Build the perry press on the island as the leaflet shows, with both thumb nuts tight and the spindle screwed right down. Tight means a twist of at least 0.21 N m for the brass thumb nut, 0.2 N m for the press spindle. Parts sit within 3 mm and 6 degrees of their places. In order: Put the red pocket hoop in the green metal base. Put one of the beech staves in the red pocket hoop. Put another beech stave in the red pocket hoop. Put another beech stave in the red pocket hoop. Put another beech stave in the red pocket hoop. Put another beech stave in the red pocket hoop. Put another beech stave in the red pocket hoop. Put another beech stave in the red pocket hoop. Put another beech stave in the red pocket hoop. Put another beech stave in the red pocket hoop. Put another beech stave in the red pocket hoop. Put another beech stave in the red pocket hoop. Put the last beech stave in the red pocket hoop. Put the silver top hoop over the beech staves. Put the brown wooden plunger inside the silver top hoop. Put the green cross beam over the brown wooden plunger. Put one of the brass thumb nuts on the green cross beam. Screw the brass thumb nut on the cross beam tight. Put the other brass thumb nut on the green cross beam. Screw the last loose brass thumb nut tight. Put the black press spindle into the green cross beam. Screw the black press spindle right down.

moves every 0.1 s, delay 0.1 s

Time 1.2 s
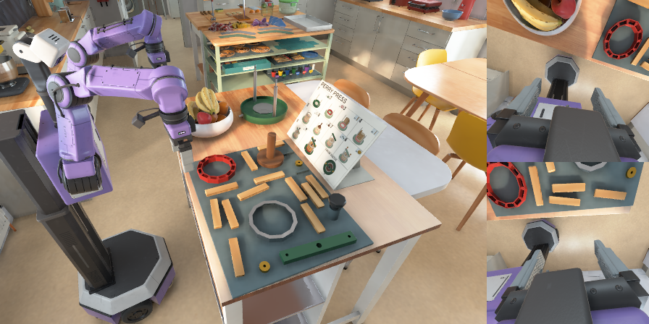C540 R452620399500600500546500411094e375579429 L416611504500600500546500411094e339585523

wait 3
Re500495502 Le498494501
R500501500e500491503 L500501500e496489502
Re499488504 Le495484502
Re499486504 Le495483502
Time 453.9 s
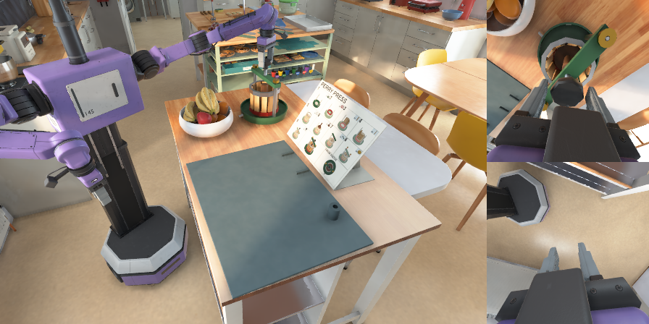C540 R382661400506600506575500434038e297588385 L523622588500600500550500586071e444595592

L500499500501432500500
L500499500500432500500
L500499500500432500500
L499500500500432500500
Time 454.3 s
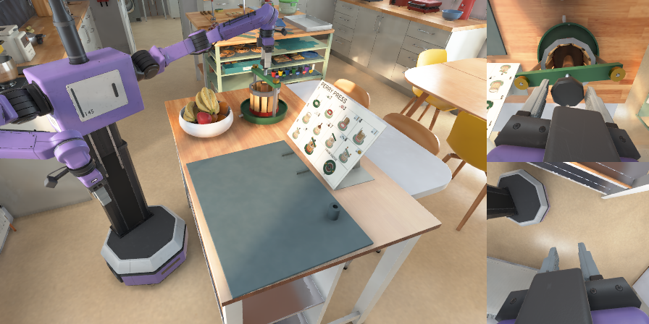C540 R382661400506600506575500434038e297588385 L523622588500600500475500597068e444594592

L499500500500432500500
L500500500500432500500
L500500500500432500500
L500500500500432500500
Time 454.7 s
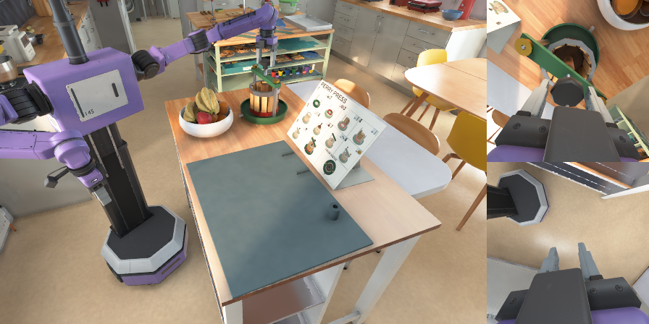C540 R382661400506600506575500434038e297588385 L523622588500600500414500551068e444594593

L500500500500432500500e501501500
L500500500500432500500
L500500500500431500500
L499500500500431500500
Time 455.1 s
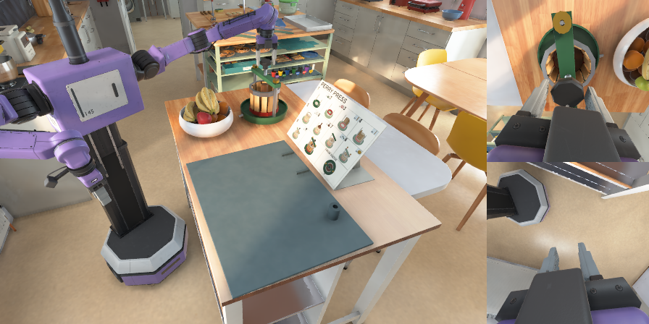C540 R382661400506600506575500434038e297588385 L523622588500600500403500474068e444593593

L499499499500432500500
L499499499500432500500
L500499500500432500500e501498499
L500500500500432501500
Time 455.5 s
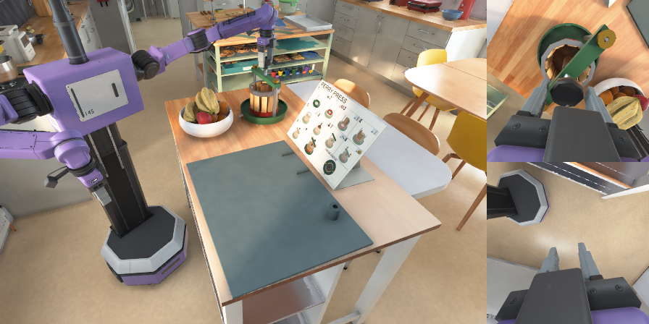C540 R382661400506600506575500434038e297588385 L523622588501600500451500413068e443593593

L500500500500432501500
L500500500500432500500e500501500
L500500500500432500500
L500500500500432500500
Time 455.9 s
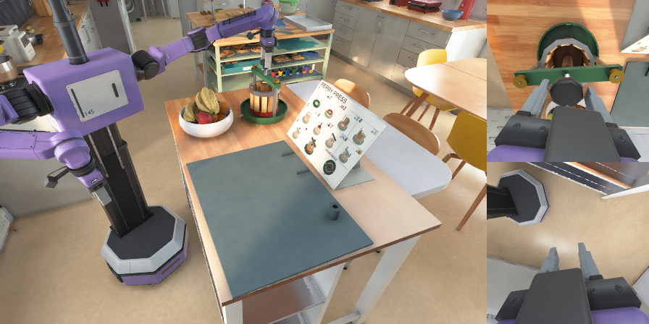C540 R382661400506600506575500434038e297589385 L523622588500600500528500404068e443592592

L500500500500432500500e499502500
L500499500500432499500
L500500500500432499500
L500500500500437500500
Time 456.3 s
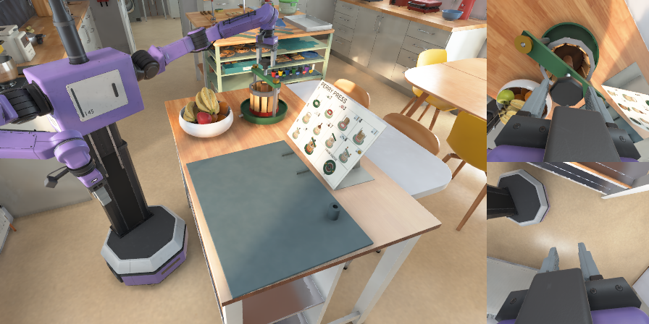C540 R382661400506600506575500434038e297588385 L523622588500600500588500452068e443592593

L499500500500445500500
L499499500500463500500
hold
L500500500
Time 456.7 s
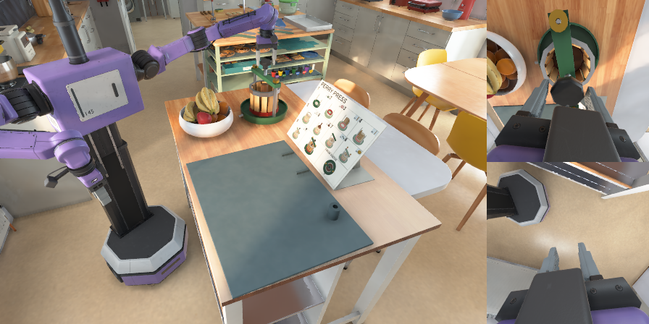C540 R382661400506600506575500434038e297588385 L523622588500600500599500516068e443591593

hold
hold
L500500500500500500460
L500500500500500500460
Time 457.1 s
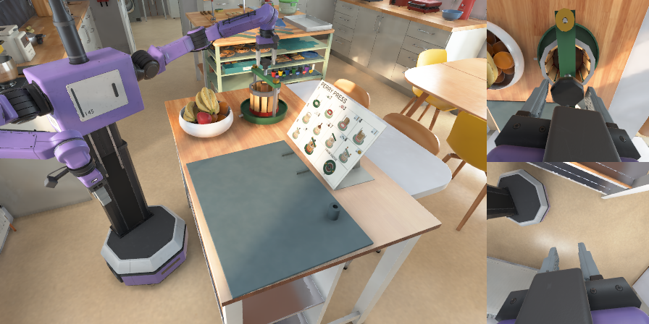C540 R382661400506600506575500434038e297588385 L523622588500600500598500521068e443591593

L500500500500500500460
L500500500500500500490
L500500500500503500490
L500500500500517500490
L500500500500534500500
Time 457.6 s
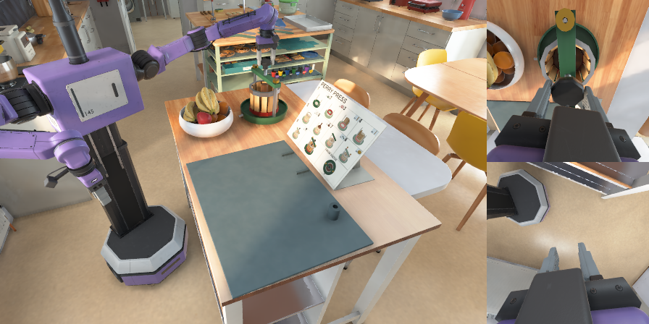C540 R382661400506600506575500434038e297588385 L523622588500600500598500521057e443591593

L500500500500550500500
L500501500500560500500
L500501500500566500500
L500501500500568500500
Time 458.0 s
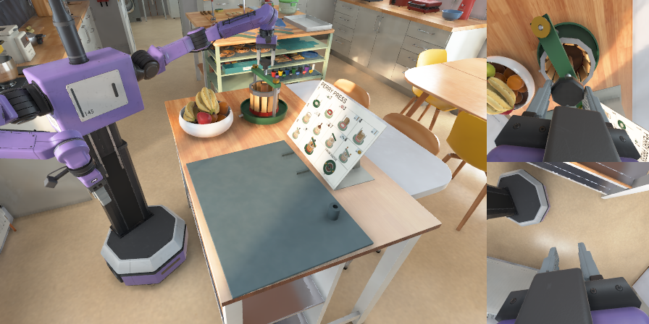C540 R382661400506600506575500434038e297588385 L523622588500600500593500464057e443592593

L501501500500568500500
L501501500500568500500
L501501499500568500500e502505499
L501501499500568500500
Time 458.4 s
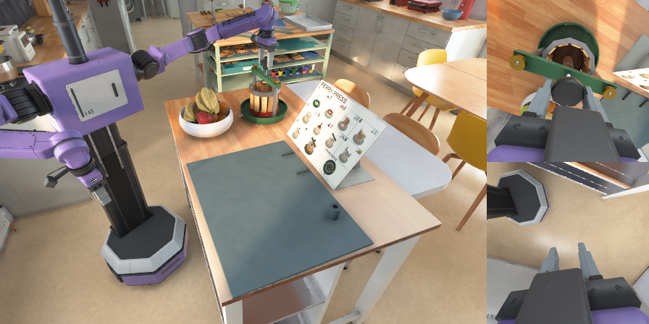C540 R381661400506600506575499434038e297588385 L523622588500600500549500413057e443593593

L501501499500568500500
L501501499500568500500
L501501499500568500500
L501501499500569500500
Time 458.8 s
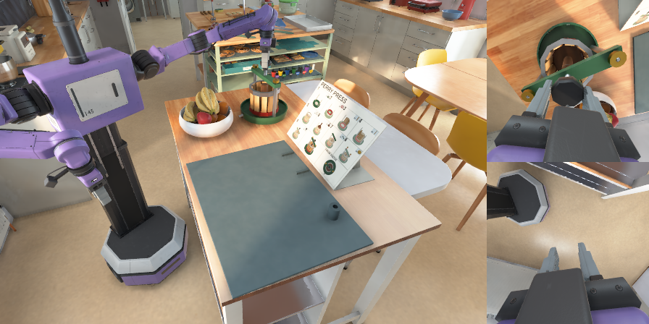C540 R381661400506600506575499434038e297588385 L523623588500600500472500404057e443595593

L501501499500569500500
L501501498500568500500
L501501498500568500500
L500501498500568500500
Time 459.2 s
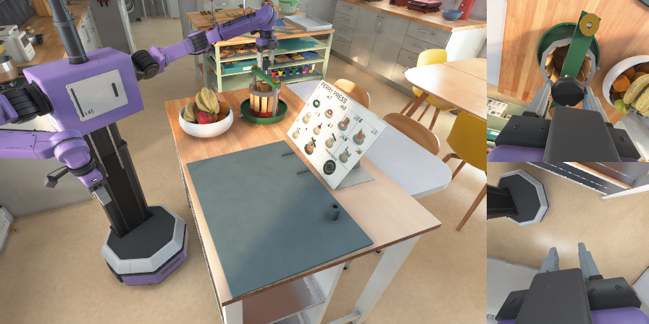C540 R382661400506600506575499434038e297588385 L523623588500600500412500453057e444595593

L500501498500569500500
L500501498500568500500
L500501498500568500500
L500501498500568500500
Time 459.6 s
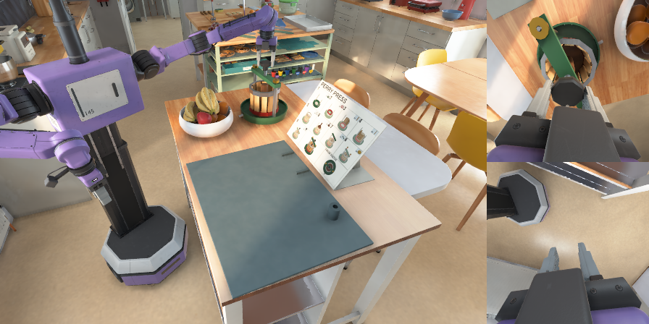C540 R382661400506600506575500434038e297588385 L523623588500600500405500530057e444595593

L500501498500569500500
L500501498500569500500
L499501498500568500500
L499501498500568500500
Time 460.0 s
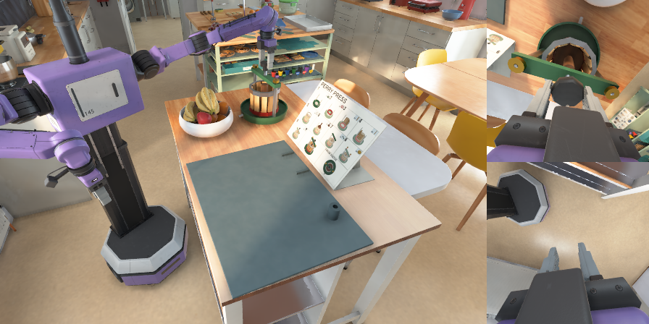C540 R382661400506600506575500434038e297588385 L523624588500600500455500589057e444596593

L499501498500568500500
L499501498500568500500
L499501499500563500500
L499501499500555500500
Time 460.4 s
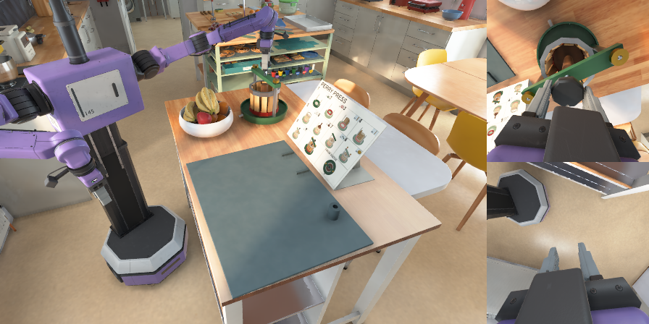C540 R382661400506600506575500434038e297588385 L523624588500600500532500595057e444596593

L499500499500537500500
hold
hold
hold
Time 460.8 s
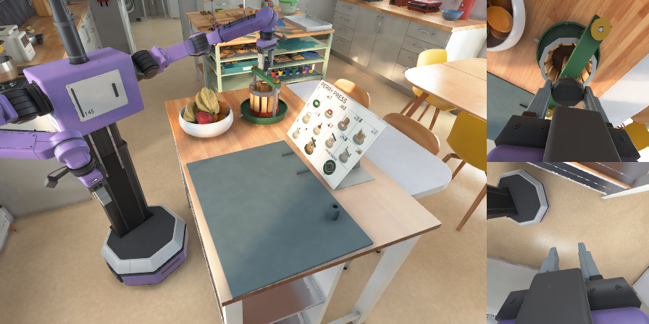C540 R382661400506600506575500434038e297588385 L523624588500600500573500568057e444597593

hold
L500500499500484500514
L500500499500466500510
L500500500500448500500
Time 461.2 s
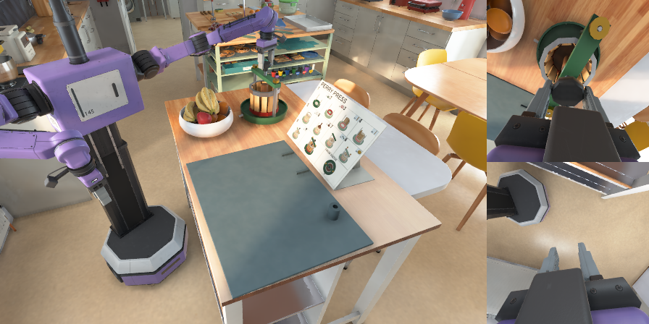C540 R382661400506600506575500434038e297588385 L523624588500600500572500570070e444597593

L500500500500439500500
L500500500500434500500
L499500500500432500500
L499499500500432500500
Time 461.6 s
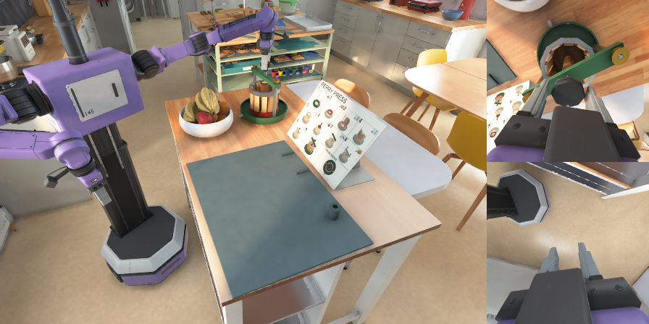C540 R382661400506600506575500434038e297588385 L523625588500600500505500600067e444596593

L499499500500432500500
L500500500500432500500
L500500500500432500500
L500500500500432500500
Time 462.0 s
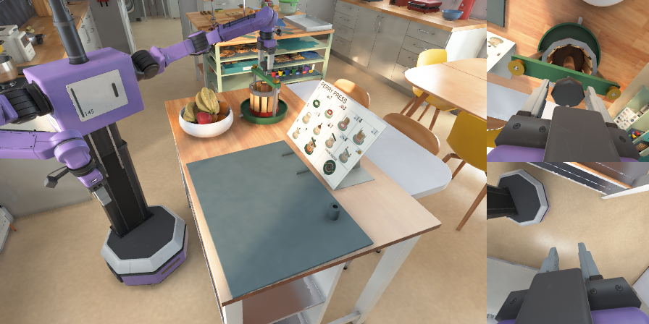C540 R382661400506600506575500434038e297588385 L523624588500600500440500580067e443596593

L500499500500432500500
L500500500500432500500
L500500500500432500500
L500500500500432500500
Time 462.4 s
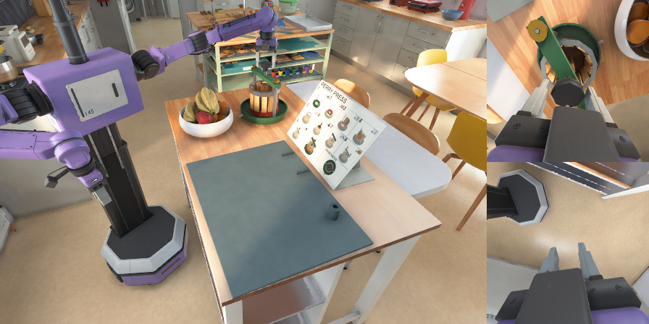C540 R382661400506600506575500434038e297588385 L523624588500600500401500513067e443595593

L500500500500432501500
L499500500500431501500e501500499
L499500500500431500500
L499499500500432500500
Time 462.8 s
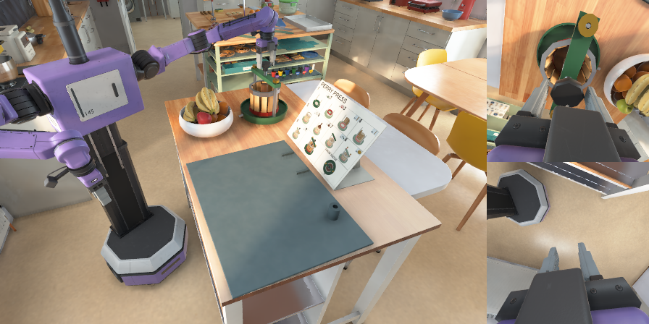C540 R382661400506600506575500434038e297588385 L523624588500600500421500439067e443594593

L500500500500432500500
L500500500500432500500
L500500500500432500500
L500499500500432500500e499501500
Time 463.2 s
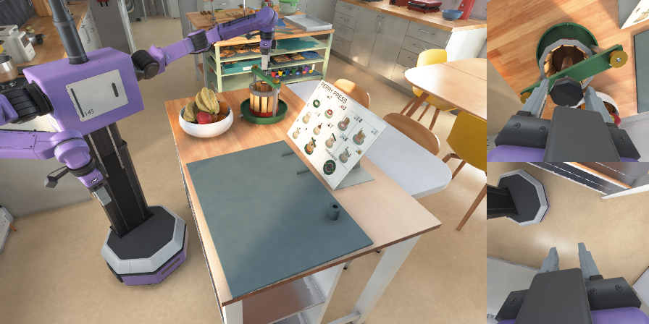C540 R382661400506600506575500434038e297588385 L523625588500600500489500401067e443594593

L500499500500432500500
L500500500500432500500
L500500500500432500500e499502500
L500500500500432499500
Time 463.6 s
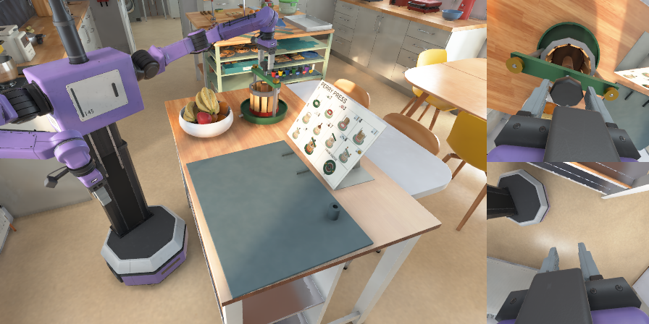C540 R382661400506600506575500434038e297588385 L523624588500600500563500422067e443594593

L499500500500432500500
L499500500500437500500
L500499500500445500500
L500499500500463500500
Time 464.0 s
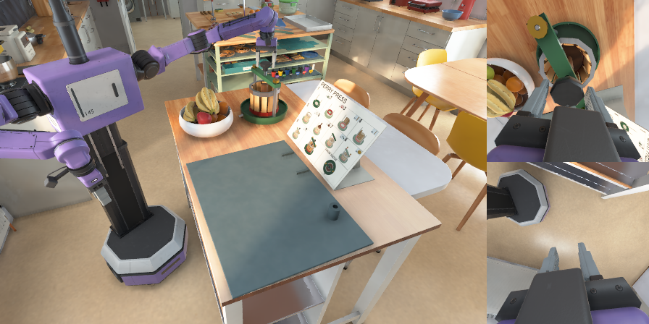C540 R382661400506600506575500434038e297588385 L523624588500600500599500489067e443594593

hold
hold
hold
hold
